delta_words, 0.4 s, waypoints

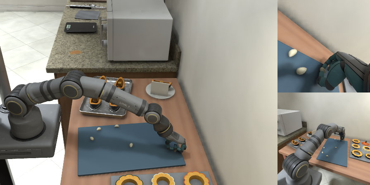R 194 877 835, 0 100 0, 98 0 -21, 4, tips 14 26 90, 15 48 92, 6 37 59. Base. Camera 1746, 3 58 82, 100 -5 0

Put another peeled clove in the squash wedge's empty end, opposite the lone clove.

R left 13 up 44 away 14 tipnear 2 close 2t500501499i500499499m500500500 B500500500
